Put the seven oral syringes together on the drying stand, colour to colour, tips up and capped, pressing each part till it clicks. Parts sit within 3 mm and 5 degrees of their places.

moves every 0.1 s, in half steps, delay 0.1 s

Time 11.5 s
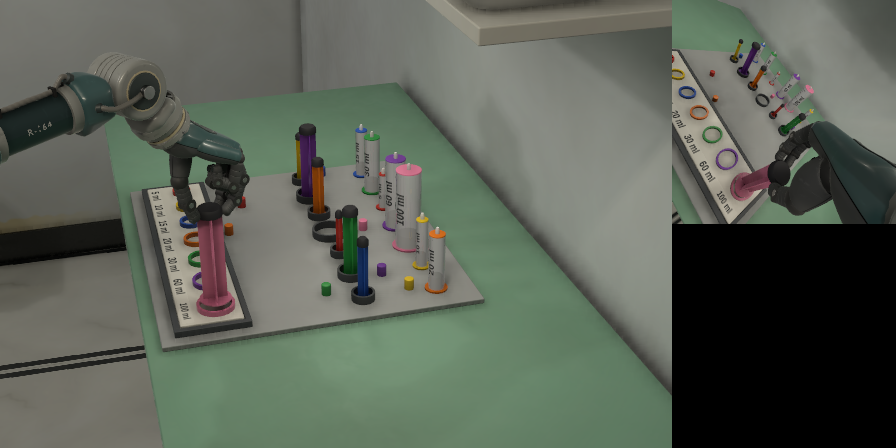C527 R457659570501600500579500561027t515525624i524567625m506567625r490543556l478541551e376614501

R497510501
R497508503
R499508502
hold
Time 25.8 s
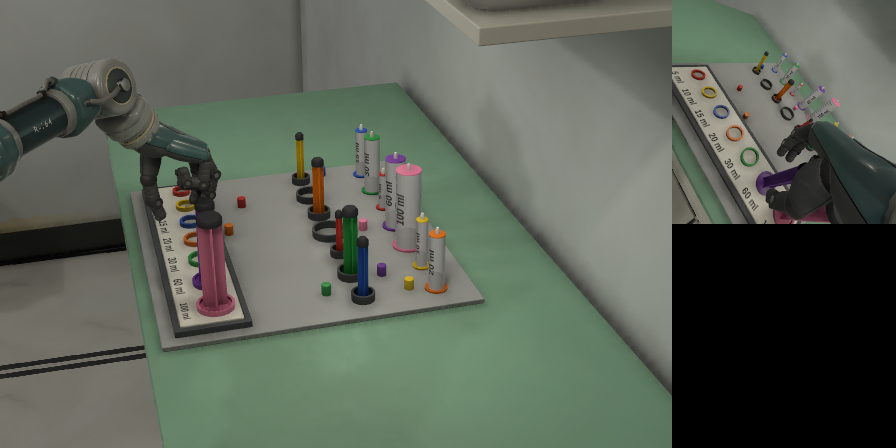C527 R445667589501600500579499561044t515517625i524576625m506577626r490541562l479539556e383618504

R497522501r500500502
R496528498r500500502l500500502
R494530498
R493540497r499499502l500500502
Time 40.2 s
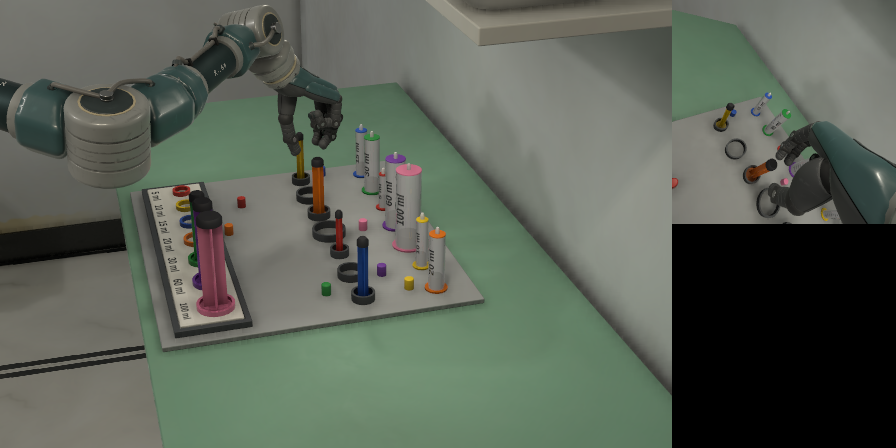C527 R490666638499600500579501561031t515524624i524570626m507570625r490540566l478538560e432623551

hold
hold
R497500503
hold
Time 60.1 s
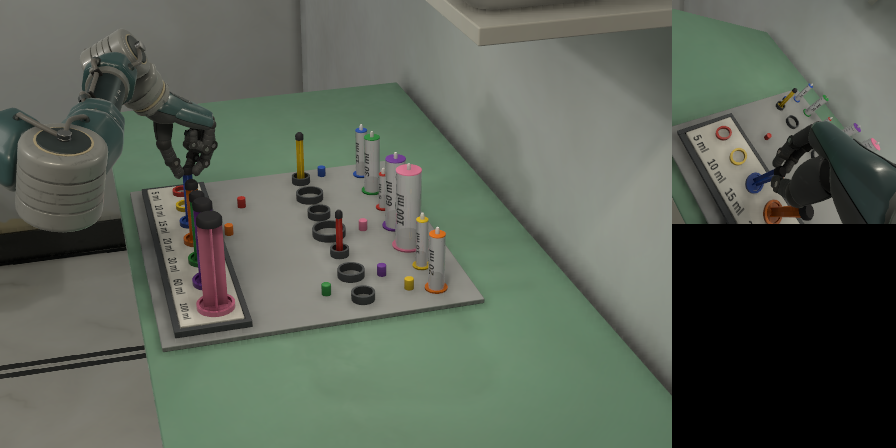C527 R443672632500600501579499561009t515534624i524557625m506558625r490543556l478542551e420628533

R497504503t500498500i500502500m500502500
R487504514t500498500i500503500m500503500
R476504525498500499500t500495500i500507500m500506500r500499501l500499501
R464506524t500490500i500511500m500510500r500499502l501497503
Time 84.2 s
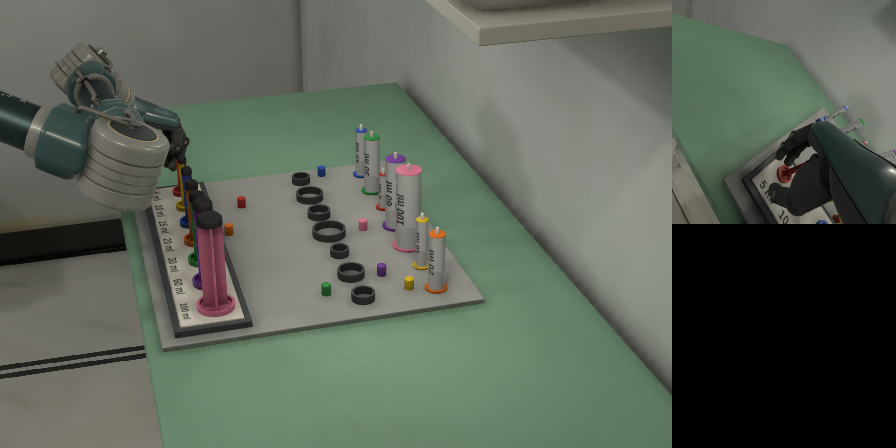C527 R428684661506600501579495561029t515525624i524569625m507569625r490540566l479539559e432640567

R497492497
R499452497e510466498
R503412499t500496500i500504500m500504500
R507394503t500491500i500509500m500510500r500500499
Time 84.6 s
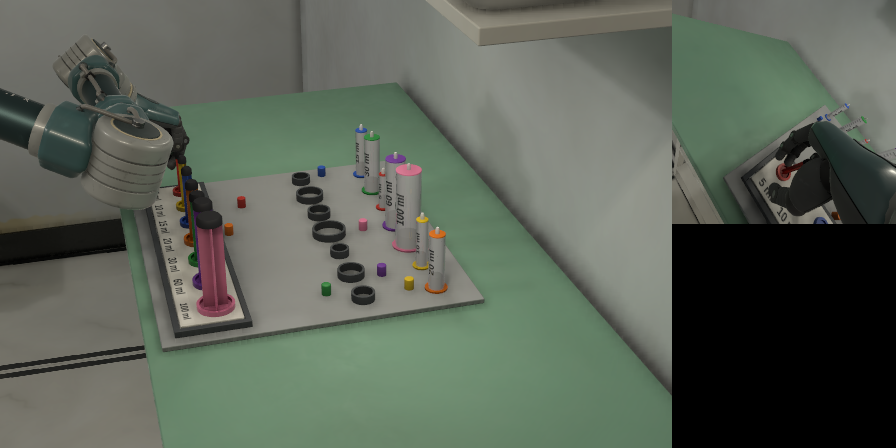C527 R428681661502600500579499561029t515525624i524569625m507569625r490541567l479539559e433638567

R517406505t500491500i500509500
R541438505i500506500
R565470500
R586490483e493484460
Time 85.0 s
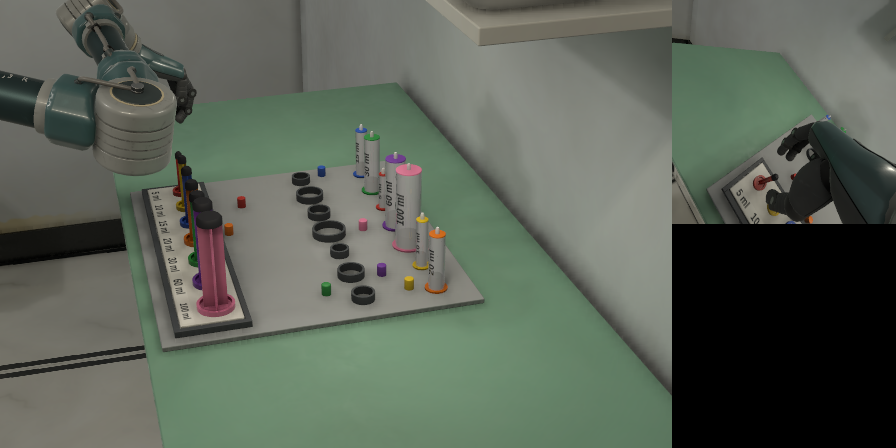C527 R432663661501600500579499561047t515516624i524578625m507578625r490541566l479539559e436627567

R598496466e488486447
R603498453e484488441
R603498449
R601498448
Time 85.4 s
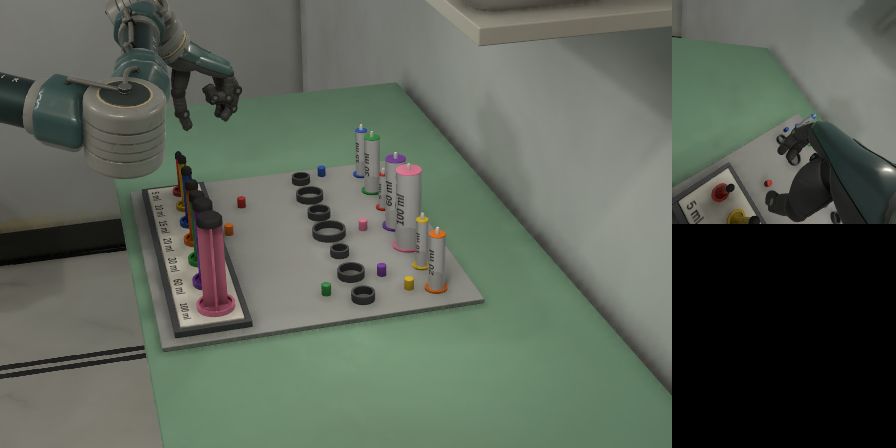C527 R452661655500600500579500561049t515515624i524579625m507579625r490541566l479539559e434625557

R599498447
R598498449
R598498449
R599498447
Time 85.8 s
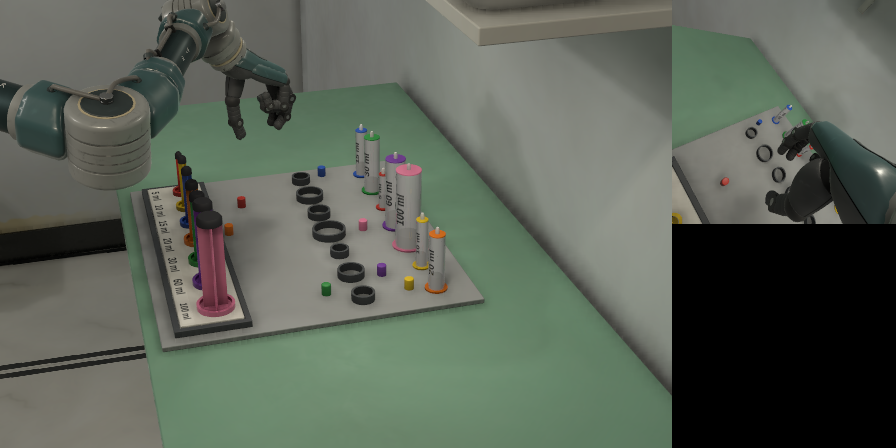C527 R473661643500600500579500561049t515515624i524579625m507579625r490541566l479539559e431624549

R599498447e499490493
R601496448499500497500
R601496448
R599496447
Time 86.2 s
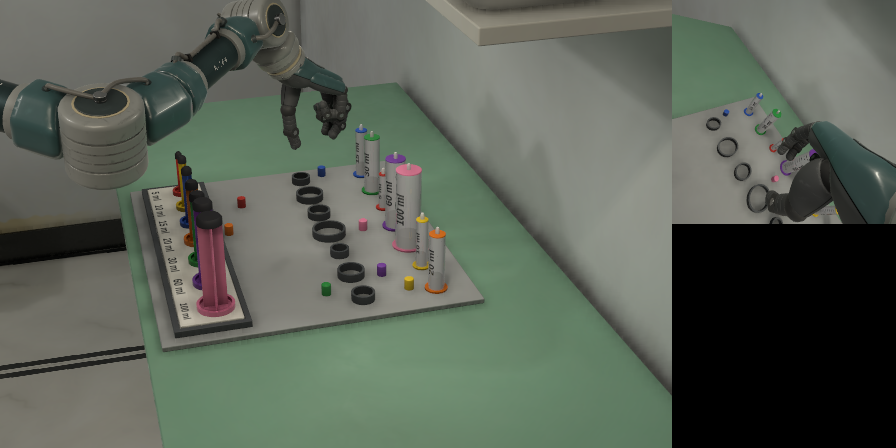C527 R494661632500600500579500561049t515515624i524579625m507579625r490541566l479539559e430622547

R598496449
R596496450
R587498455
R568498464
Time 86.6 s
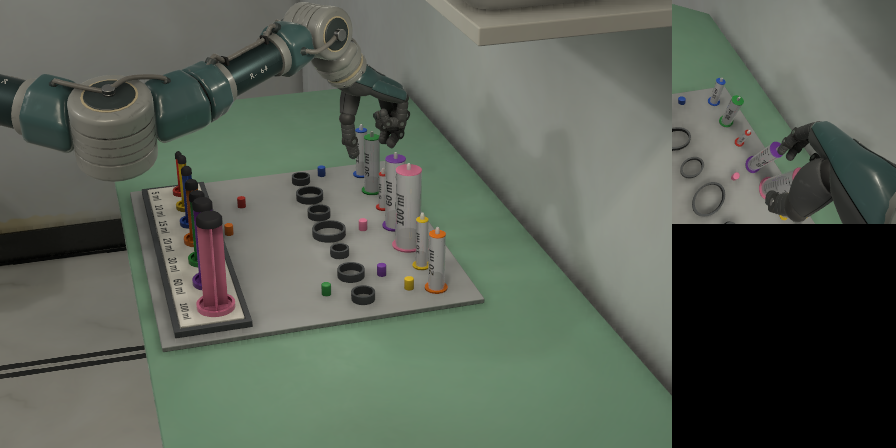C527 R514660620500600500579500561049t515515624i524579625m507579625r490541566l479539559e433622553

R545498476
R522498490
R505498498
hold
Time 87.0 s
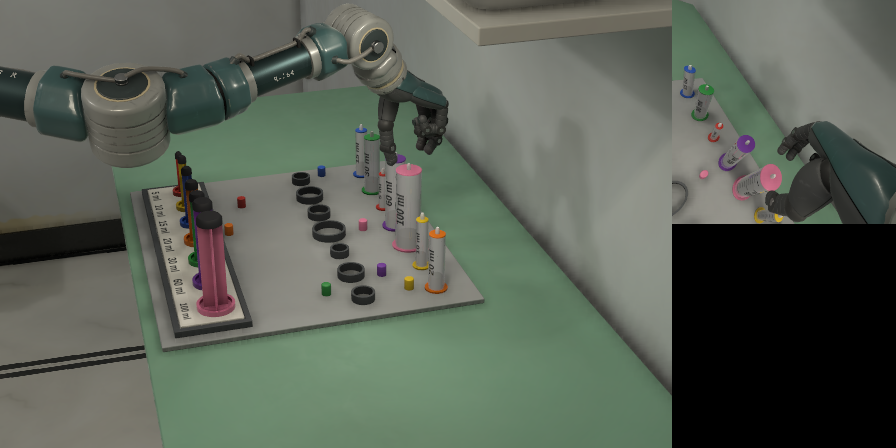C527 R525660615500600500579500561049t515515624i524579625m507579625r490541566l479539559e435621559

hold
R496508500
R496518500
R496528500
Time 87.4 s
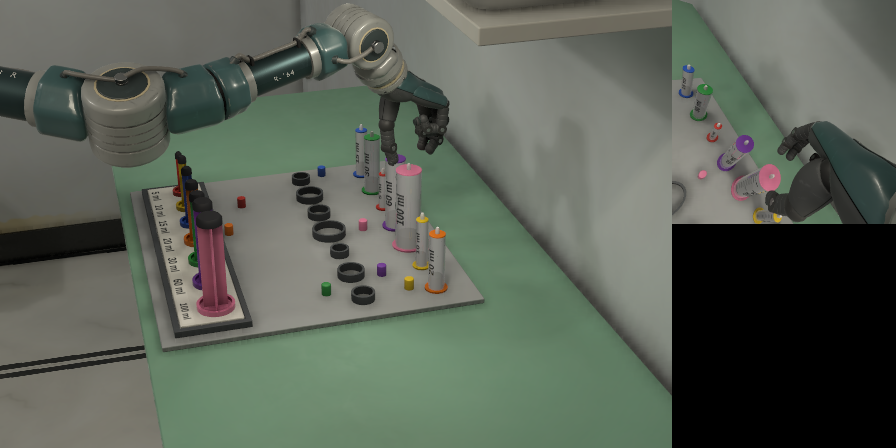C527 R525660614501600500579499561049t515515624i524579625m507579625r490541566l479539559e435621559

R497532501e500512504
R497530501e502508505
R497522501
R497512503
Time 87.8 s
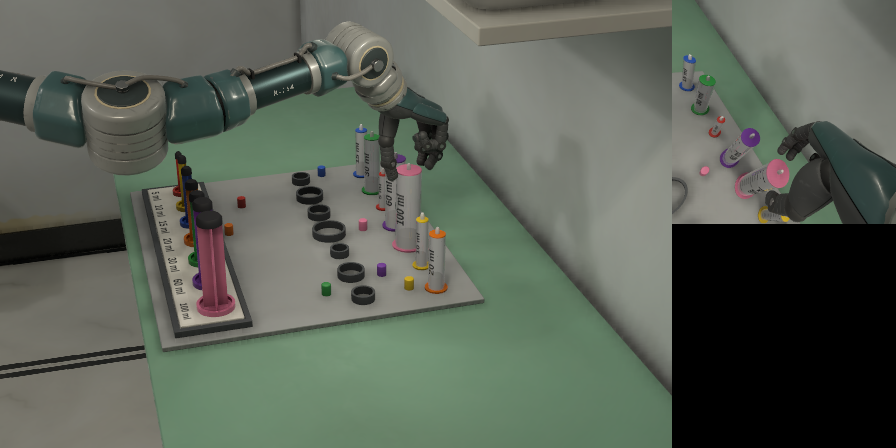C527 R525667614501600500579500561049t515515624i524579625m507579625r490541566l479539559e435623559

hold
hold
Rt500503500i500497500m500498500
Rt500505500i500495500m500496500
Ri500495500
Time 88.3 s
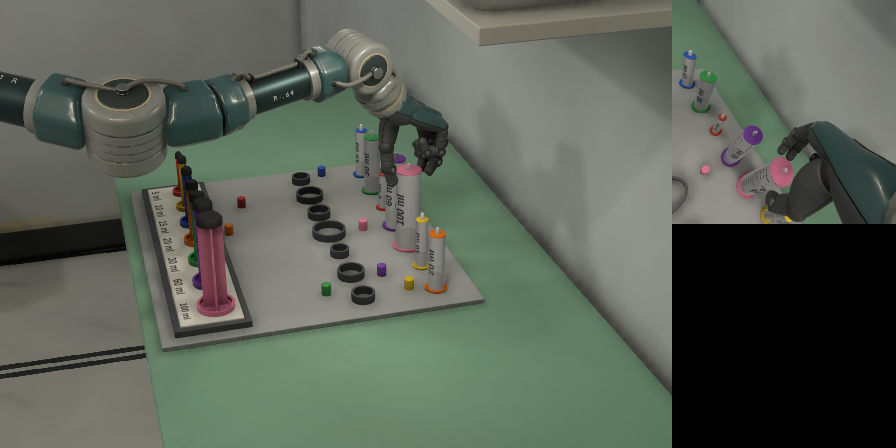C527 R525668614501600500579499561048t515516624i524578625m507578625r490541566l479539559e434624559

Rt500504500i500495500m500496500
Rt500503500i500495500m500496500
Rt500503500i500495500m500496500
Rt500503500i500495500m500496500
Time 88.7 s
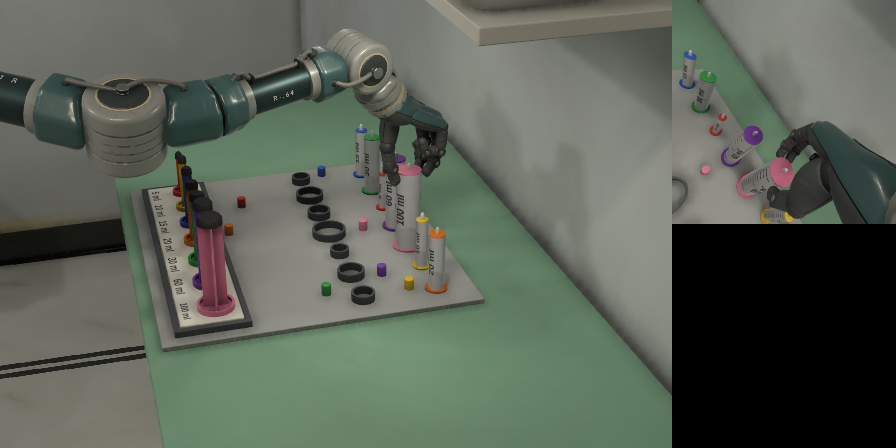C527 R525668614501600500579499561037t515521624i524571625m507573625r490541566l479539559e434624559

Rt500500501i499500500m500496501
Rt500499500i500501500m500496501
Rt501503500i500498500m499500500
Rt501510498i500494499m500498498r500500498l500500499
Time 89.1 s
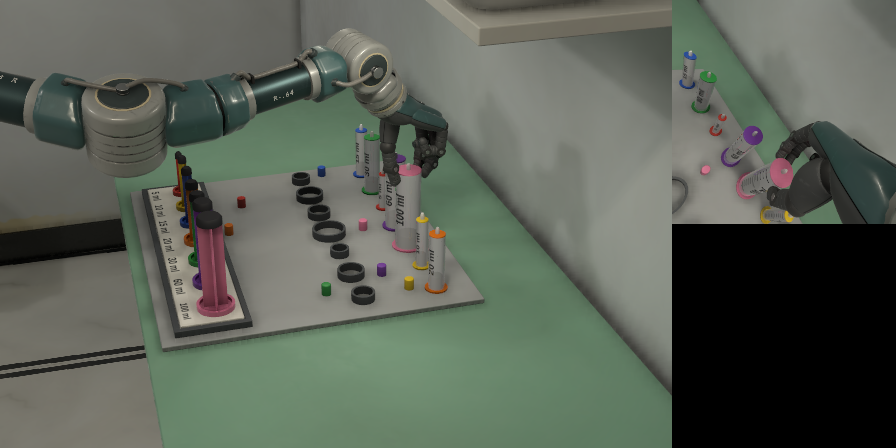C527 R525668614501600500579499561034t515520625i524570625m507569626r490541566l479539559e434624559

R497500501t501514497i499493498m500497498r500500497l501500497
Rt500510498i499495499m500497499r500500497
Rt500510498i499494499m500496499r500500497l501501497
Rt501510498r500500497
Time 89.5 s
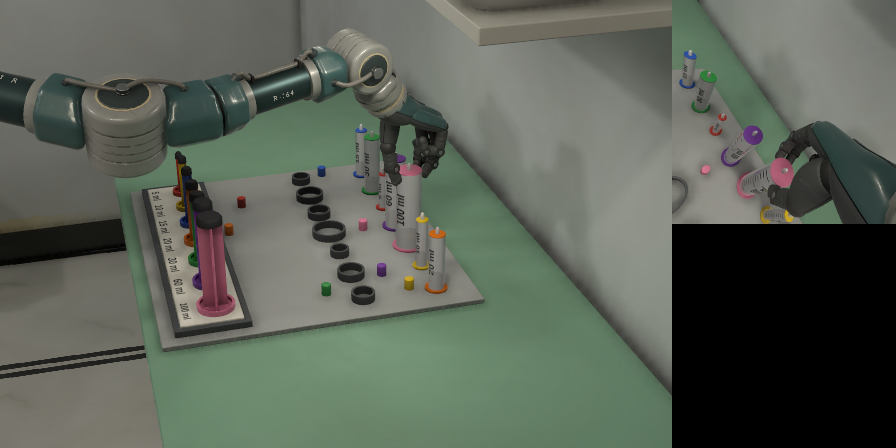C527 R525668614501600500579499561031t515523624i524568625m506569625r490541564l479539557e434624559

Rr500500497l500500498
Rt501511498r500500497l500500498
R497496501m500495499l500500498
R497480501i499493498m500495498r500501497l500501498
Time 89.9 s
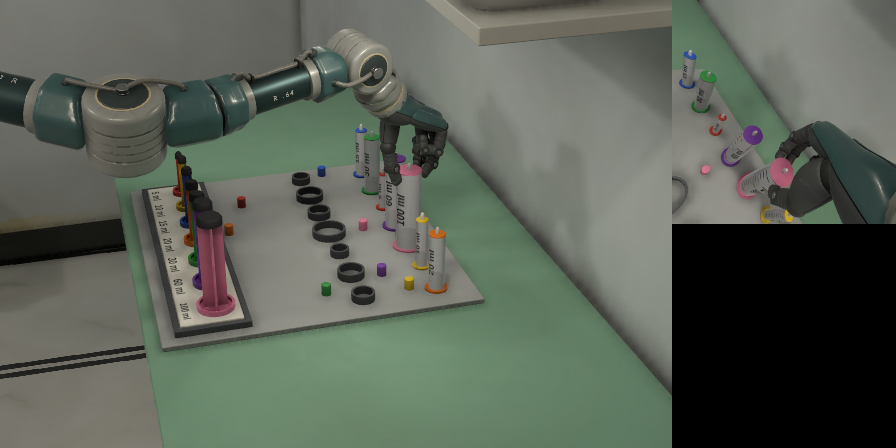C527 R525668614501600500579499561031t515523624i524568626m506570625r490541560l479540554e434624559

R497460501t501512497l500501498
R495442502r500501498
R487440501t501513497r500501498l500501499
R463458495
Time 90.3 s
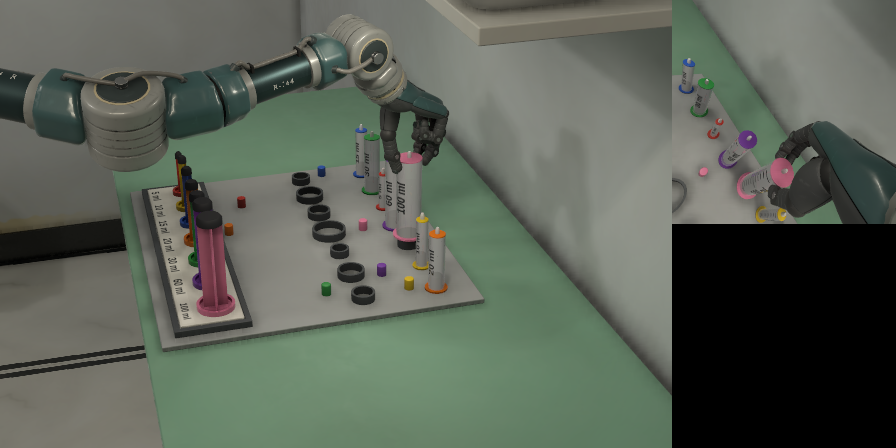C527 R525662614501600500579499561031t515523624i524568625m507569624r490541557l478541552e435621558

R436478487r499501499
R413494480t502514497i499492498m499494498e464502417
R399494476t502515497e458500415
R396486468
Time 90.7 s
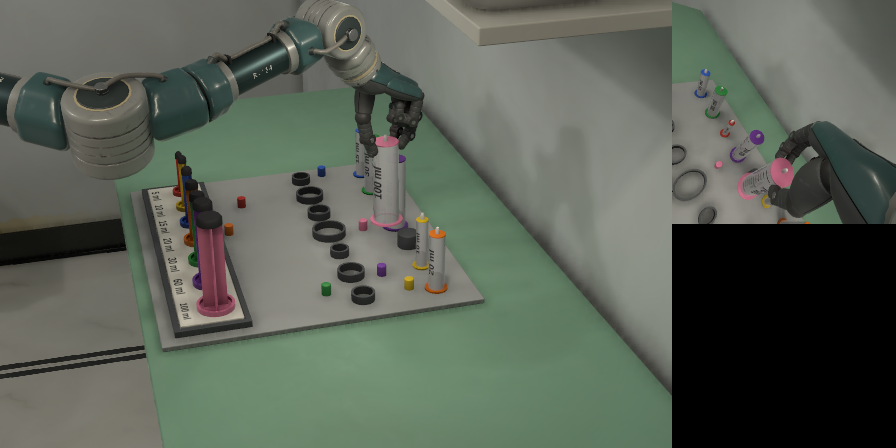C527 R514656612501600500579499561031t514523624i524568625m506569624r490542556l478542551e430620546

R401476462
R410462452
R418452447
R427444442
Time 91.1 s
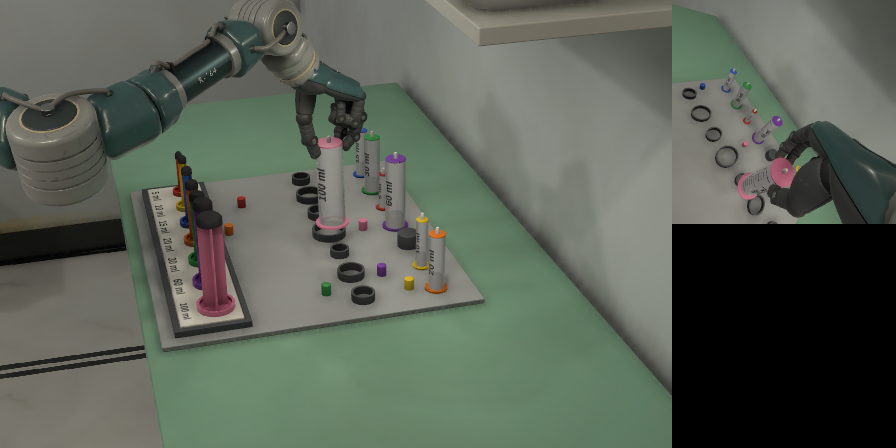C527 R494652604502600500579499561031t515523624i524568625m506569624r490542556l478542551e419619530

R432438440
R439432439
R443430436499500502500
R443432434
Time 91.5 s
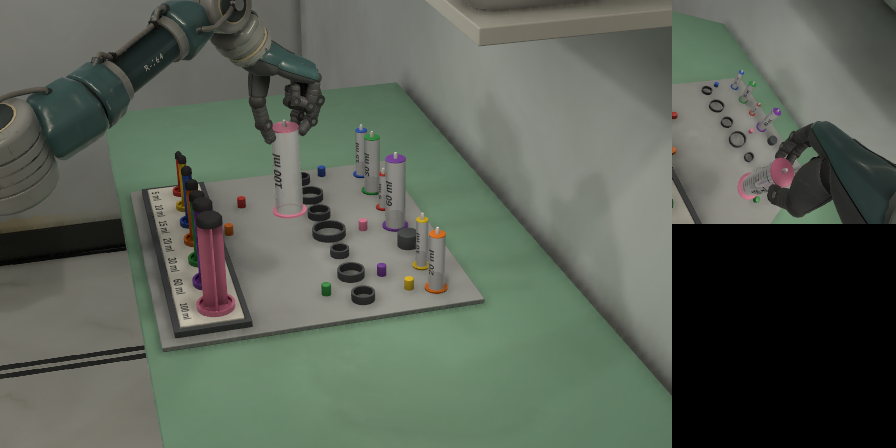C527 R480640591501600500579499561031t515523624i524568625m506569624r490542556l478542551e408615518

R443438434
R446450438
R452466444e440486468
R466492462
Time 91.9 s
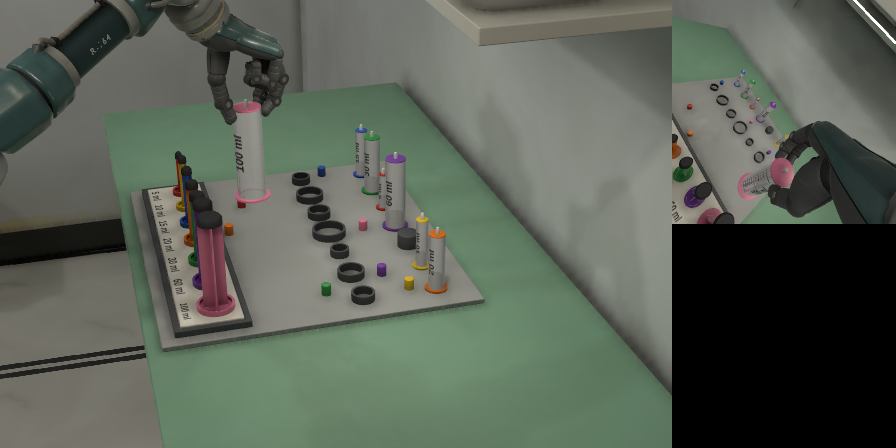C527 R469627578501600500580499561031t515523624i524568625m506569624r490542556l478542551e396611509

R480510481
R492514494
R497506501
hold
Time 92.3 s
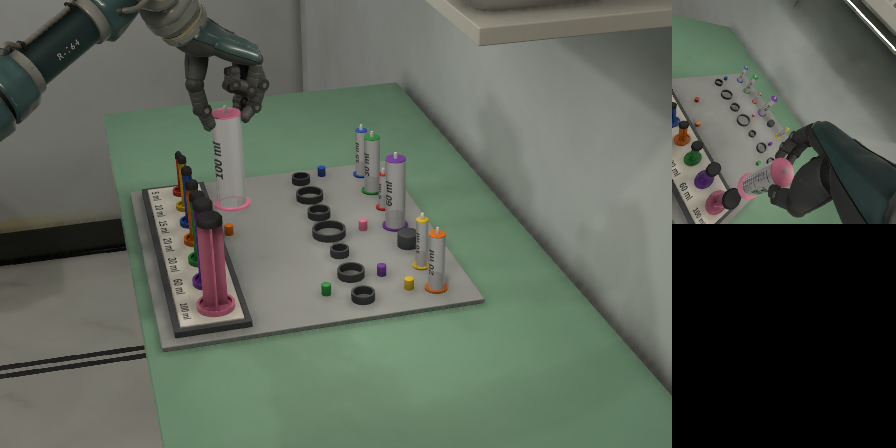C527 R464628572501600500579499561031t515523624i524568625m506569624r490542556l478542551e389610506

hold
R497498501
hold
R496500500
R488500502
R478500499
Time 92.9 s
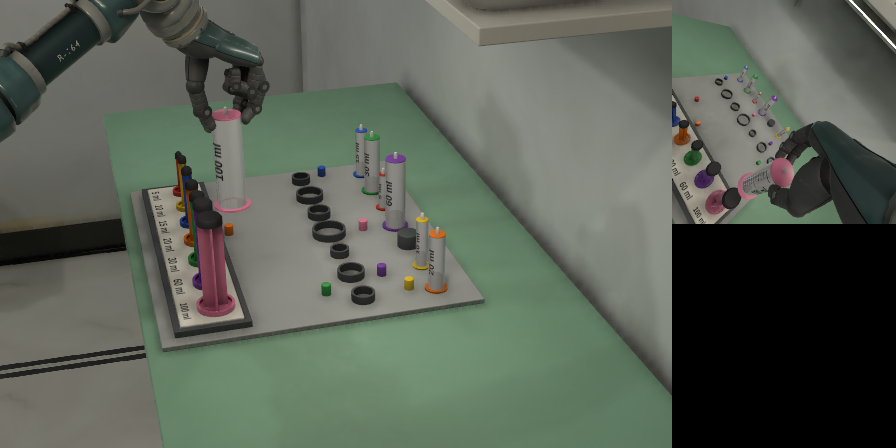C527 R464628572501600500579500561031t515523624i524568625m506569624r490542556l478542551e389610506

R468500497
R463504495
R468506497
R481510498
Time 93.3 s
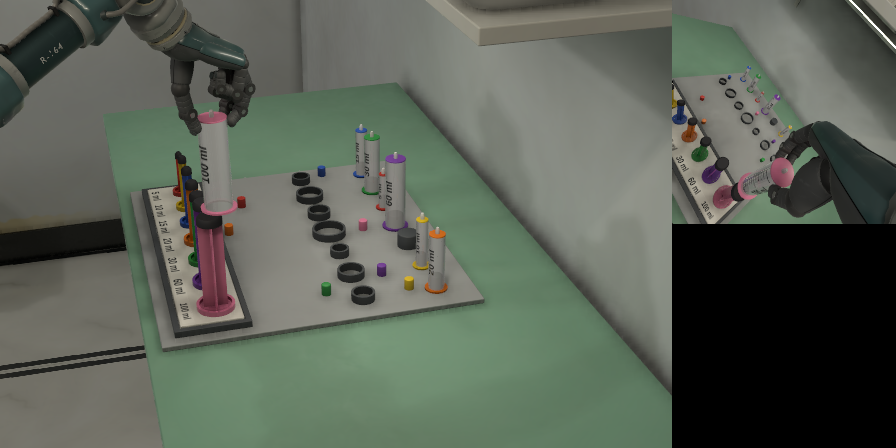C527 R459628571501600500579499561031t515523624i524568625m506569624r490542556l478542551e384610504

R492514503
R497520501
R498526499502500501500
R498534499504500502500
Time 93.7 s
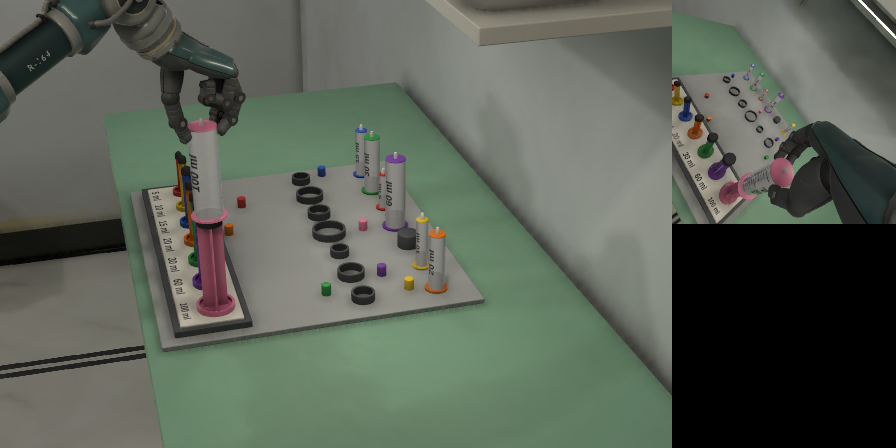C527 R457631570501600500579499561031t515523624i524568625m506569624r490542556l478542551e382611503

R498548499
R500560500502500501500
R499568502
R498568504t501514497m501494499
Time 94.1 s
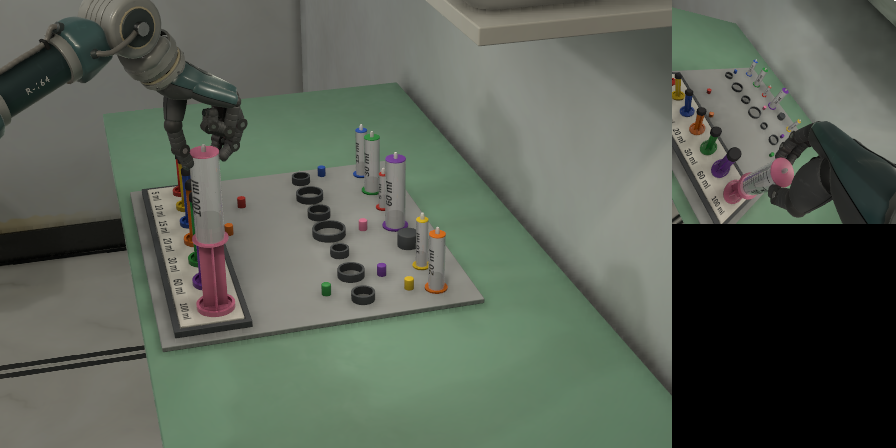C527 R457641570500600502579499561031t515523624i524568625m506569624r490542556l478542551e378613502

R497558503
R497548501
R497538501
R497532503
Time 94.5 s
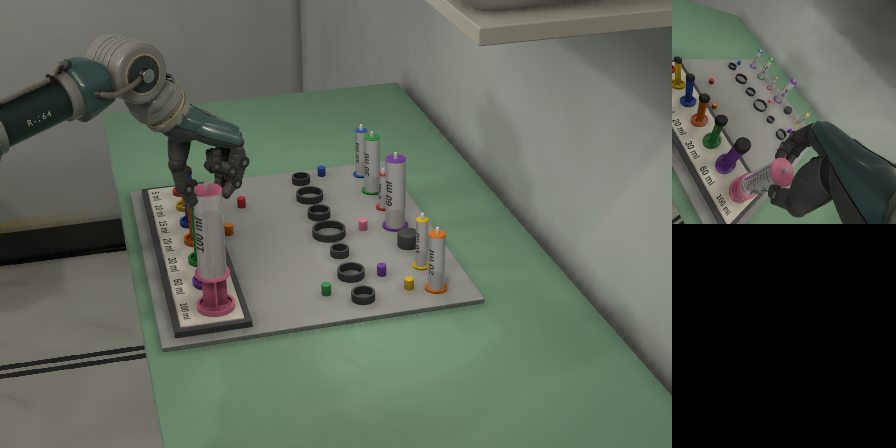C527 R457653570499600502579499561031t514523624i524568625m507569625r490542556l478542551e376615501

R497520503
hold
hold
R499506502t501511498i499494499m500495499
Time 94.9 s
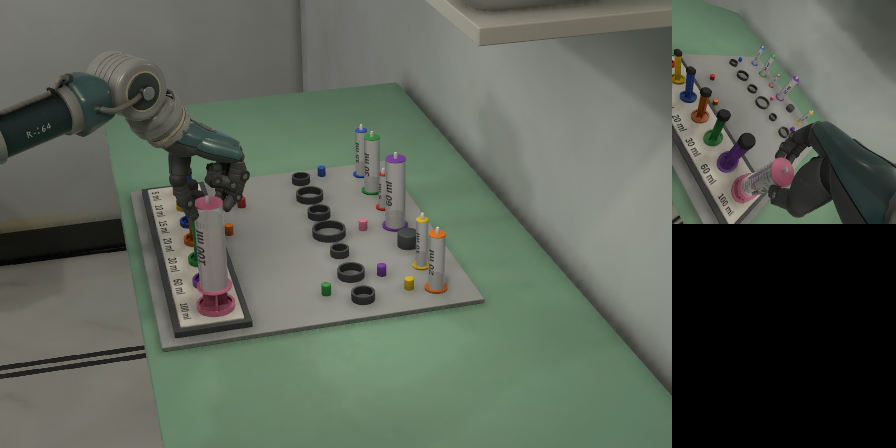C527 R457657570500600502579499561031t514523624i524568625m507569625r490542556l478542551e376615501

Rt500504500i500498500m500498500
Rt500499500i500501500m500501500
R497504501t500499500i500502500m500502500
R497488501501500498500t500499500i500502500m500502500
R497466501t500498500i500502500m500502500
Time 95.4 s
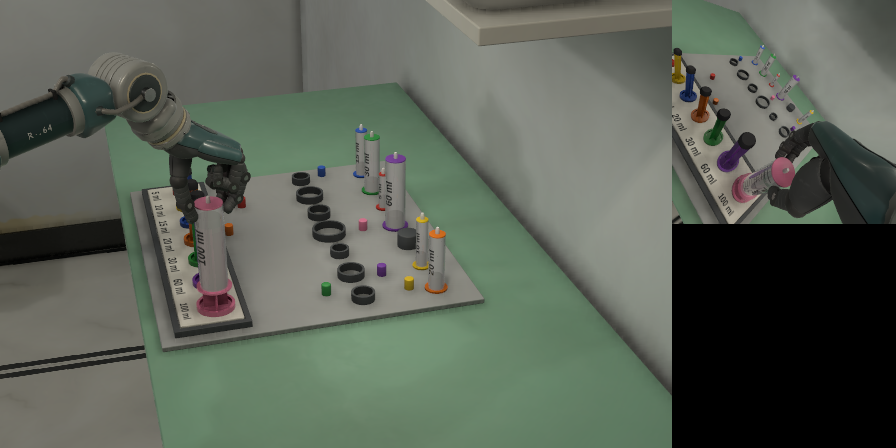C527 R457658570500600502579499561034t514521624i524569625m507571625r490542556l478542551e376615501

R497452503500500496500t500495500i500507500m500506500r500499501l500499501
R494454499501500494500t501493500i500508500m500507500r501497503l500500503
R479468478t501495500r500498506l500499503
R466484457502500496500m499503500l501498506
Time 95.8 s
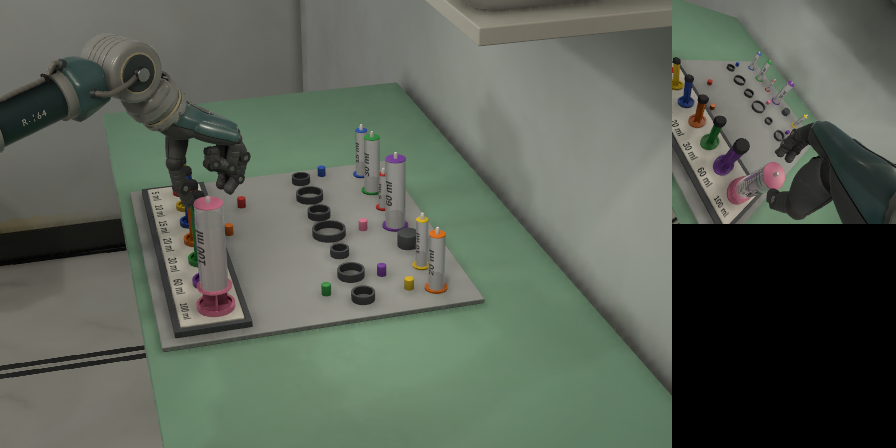C527 R457650570503600502579496561045t514517624i524576626m507576625r490541557l478541552e375614501

R469494461r500500503
R483500479501500498500r500500502l500500503
R496508498r500500502l500500502
R498516504r500500502
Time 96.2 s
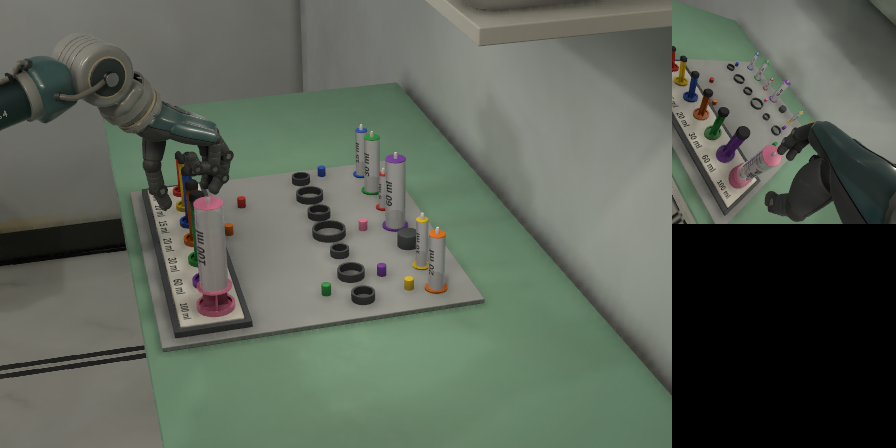C527 R452648562505600503579494560050t515514624i524578625m506579625r490540563l478539558e365611499

R498520504r500500502
R497522501r500500502l501500501
R496524500
R496532500i499501500
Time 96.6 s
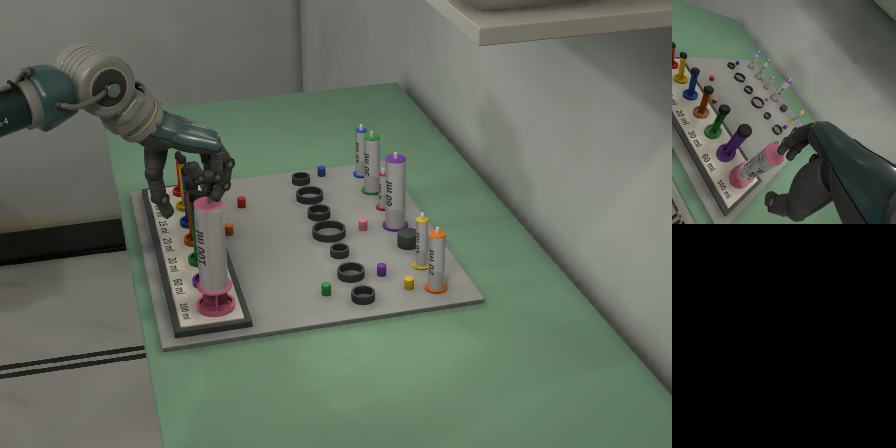C527 R452651563506600504579493561050t515514624i524578625m506579625r490540565l478539559e364611499

R496540498
R498546499
R500530500
R497518501
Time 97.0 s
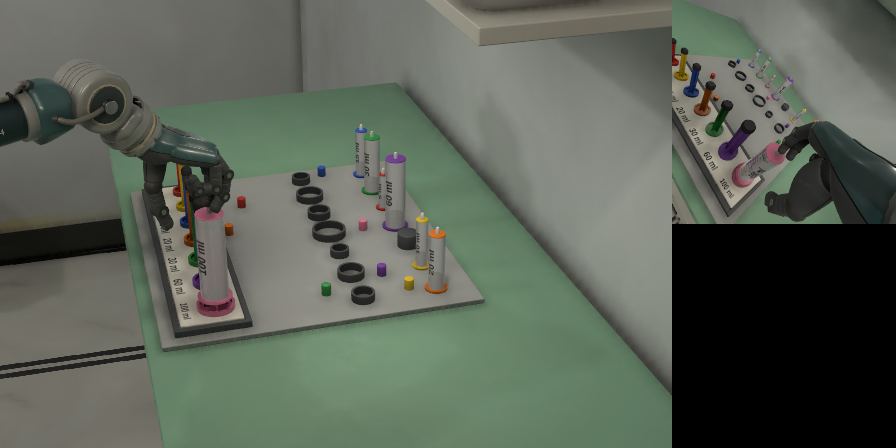C527 R452656562506600505579492561051t515514624i524579625m506579625r490540566l479539560e363611499

Ri500500501
hold
R498514499i500500502
R497498501
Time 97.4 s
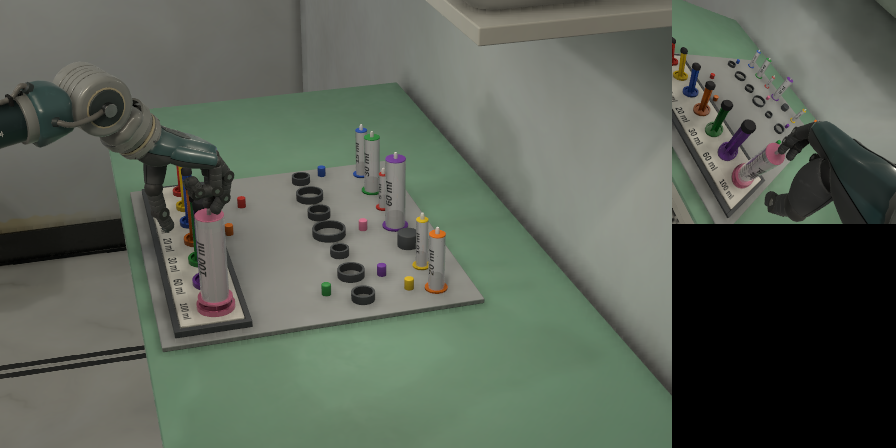C527 R452656562507600505579491560050t515514624i524579625m506579625r490540566l479539560e363611499

R501480503t500503500i500498501m500497500
R514458517496500505500i500498499m500499500
R530444537497500503500t500509499i500495498m500496499r500500499l500500498
R548456560t501514498i499493499m500494499r500500497l500500497e592514520
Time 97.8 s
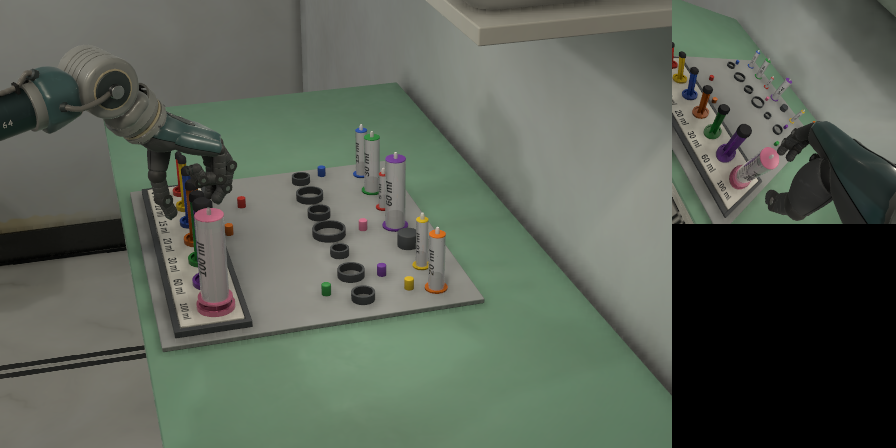C527 R454650564504600504579494561046t515516624i524578626m506577625r490540566l479539560e366612499

R563476575497500501500t500501500i500499500m500499500r500501500l500499500e605514528
R571494583497500501500t500495501r500500501l500500501
R572504586r500500502l500500502
R570512585
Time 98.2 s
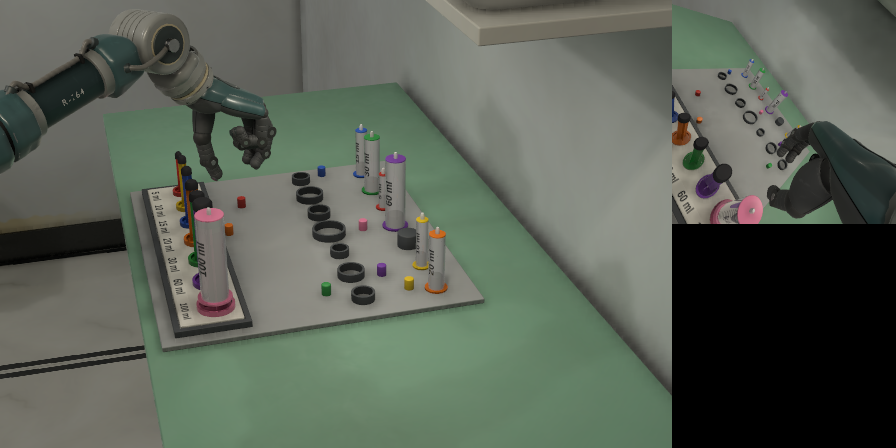C527 R467646579503600502579496561041t515520624i524575625m506575625r490540565l479539559e387615505

R569516582497500501500
R569520582
R571522583
R571524583500500500500
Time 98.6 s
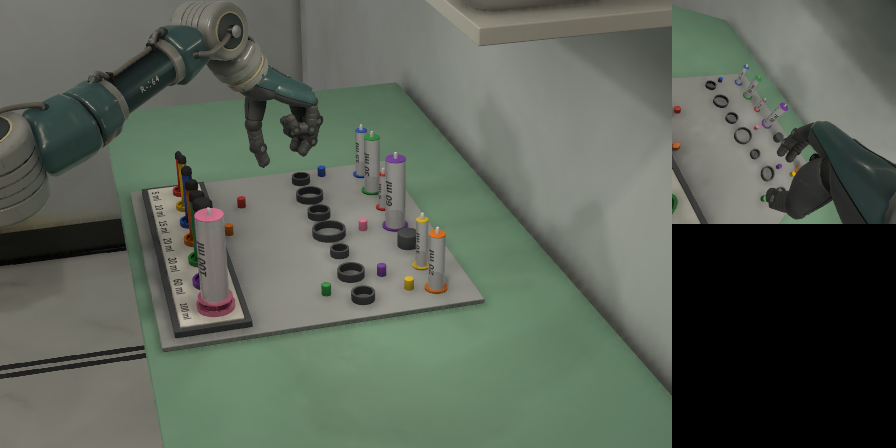C527 R482650595502600501579498561043t515518624i524576625m506576625r490540566l478539560e407618517

R569524582e568508575
R572522581e564504580
R573522579498500499500
R576524576
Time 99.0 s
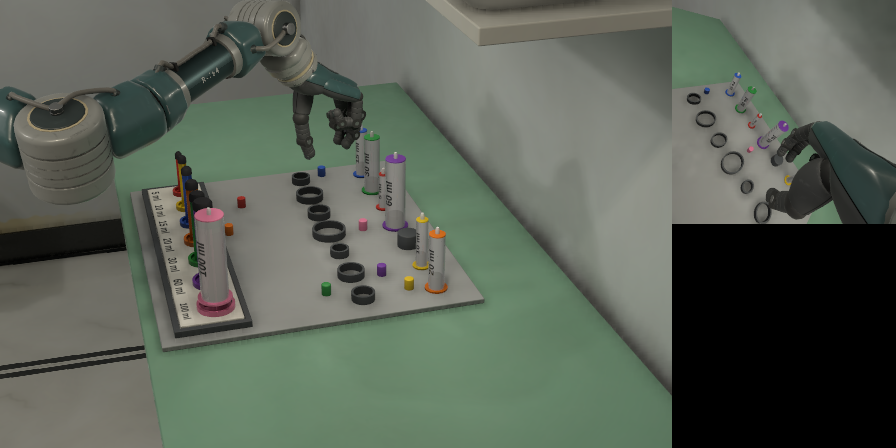C527 R497655612501600501579499561043t515518624i524576625m506576625r490540566l478539560e422620533

R577524575
R578524566
R574522556
R560516539
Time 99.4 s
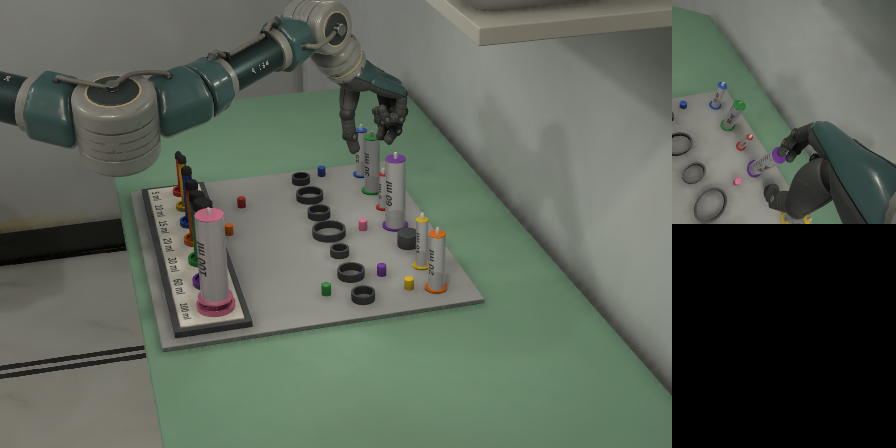C527 R513660626500600500579500561043t515518624i524576625m506576625r490540566l478539560e433621553

R542510523
R521504507
hold
hold
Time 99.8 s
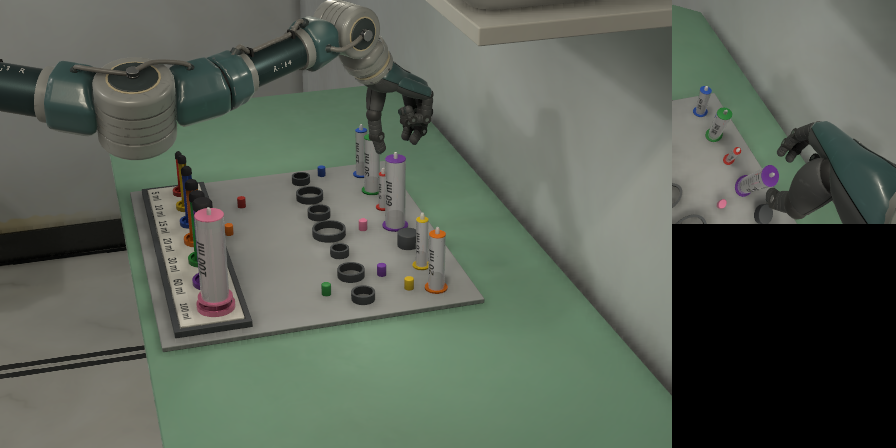C527 R521662630500600500579500561043t515518624i524576625m506576625r490540566l478539560e437621566

hold
R498508504
R498518504
R499530502
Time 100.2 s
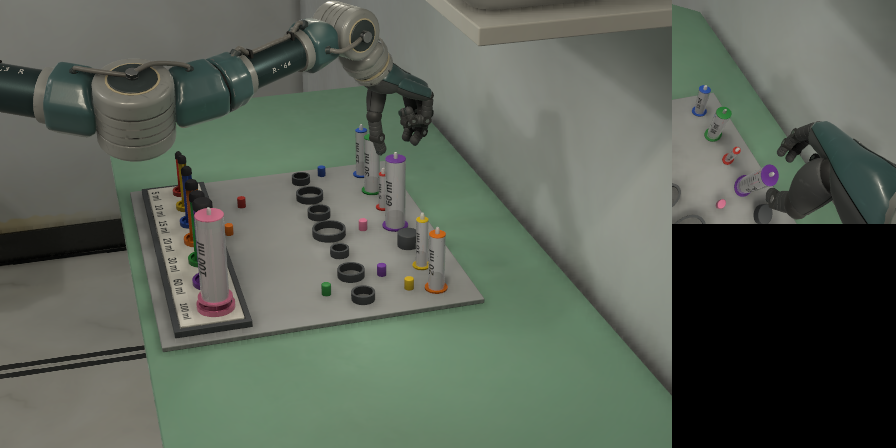C527 R521663630501600500579499561043t515518624i524576625m506576625r490540566l478539560e436622565

R497534501
R497532503
R497524503500500500500e500506504
hold
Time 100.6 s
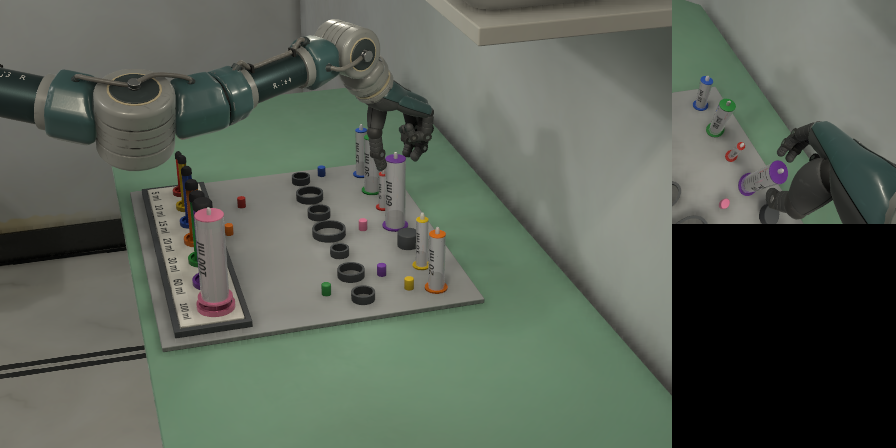C527 R521670630501600500579499561043t515518624i524576625m506576625r490540566l478539560e436625566

R497502501
hold
Rt500504500i500498500m500498500
Rt500506500i500496500m500496500
Rt500506500i500496500m500496500
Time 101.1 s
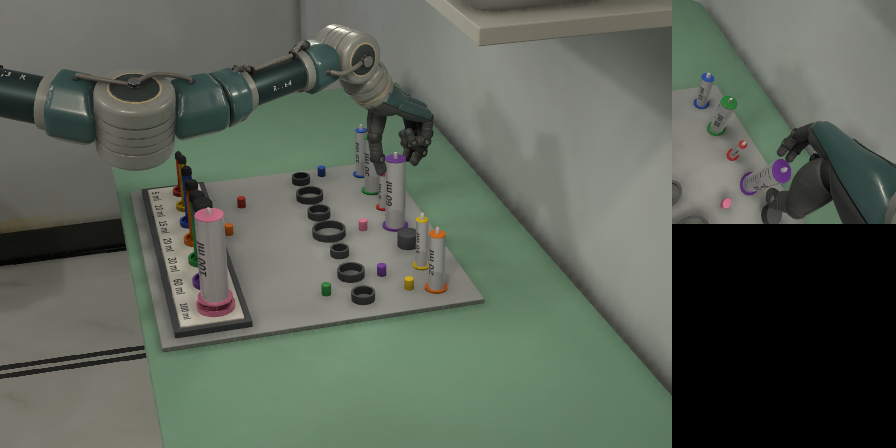C527 R521671630501600500579499561042t515519624i524575625m506576625r490540566l478539560e436625566

Rt500505500i500496500m500496500
Rt500504500i500496500m500496500
Rt500504500i500496500m500496500
Rt500504500i500496500m500496500
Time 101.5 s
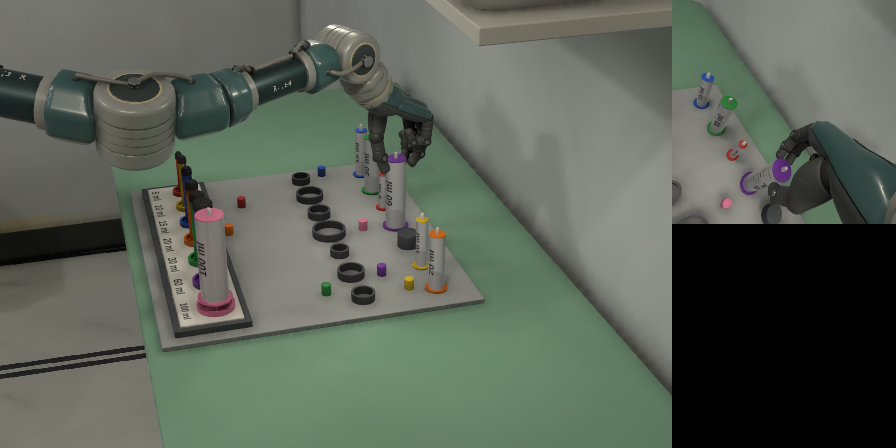C527 R521671630501600500579499561030t515525625i524570625m506570625r490540566l478539560e436625566

Rt499500500i500498500m500496500
Ri500501500m500495500
Rt500505499i500499500m500499500
Rt501512497i499496499m500498499r500500498l501500498
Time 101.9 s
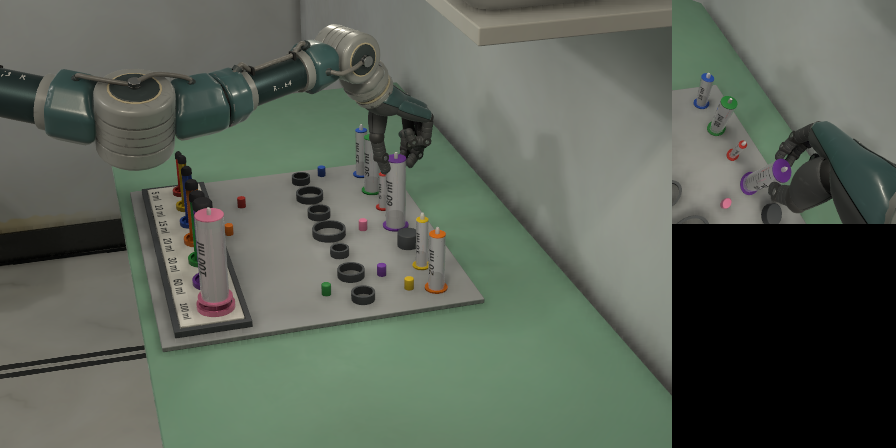C527 R521671630501600500579499561027t515525625i524568625m506566625r490540566l478539560e436625566

Rr500500497
Rt501508498r500500497l501500497
Rt501509498i499495499m500496498r500500497
Rt501510498i499494499m500495498r500500497l501500497
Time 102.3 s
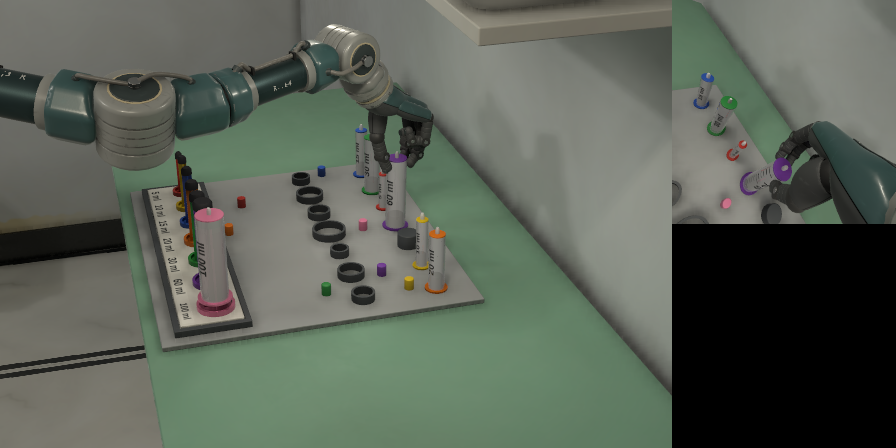C527 R521671630501600500579499561024t515528624i524568625m506567625r490540563l479539557e436625566

Rr500500497
Rt501511497r500500497l500500498
R497494501m500495498r500501497l500500498
R497478501t501512497i500494498l500500498
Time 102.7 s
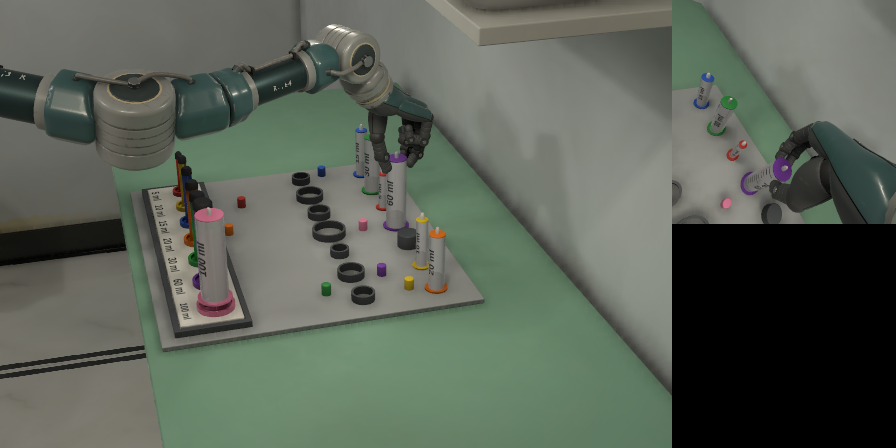C527 R521671630501600500579499561024t515529624i523568625m506567625r490540560l479539554e436625566

R497460501r500501498l500501498
R495444502i499493498m500494498
R487440501r500501499
R461456494t502513497r499501499l500501499
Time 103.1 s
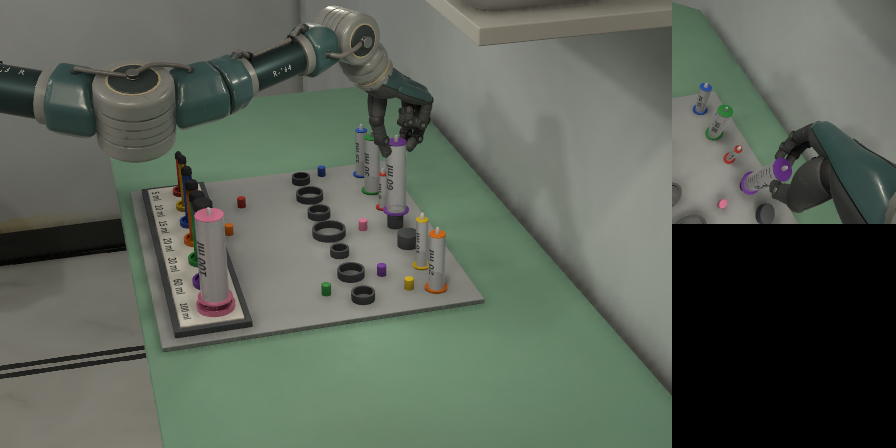C527 R521663630501600500579499561024t515529624i524568625m506567625r490541557l479540552e436622565

R433478484
R411488470t502514496r500501499l500501499e472500414
R402482460t502515496i499492499m500493498
R404472450r500501499
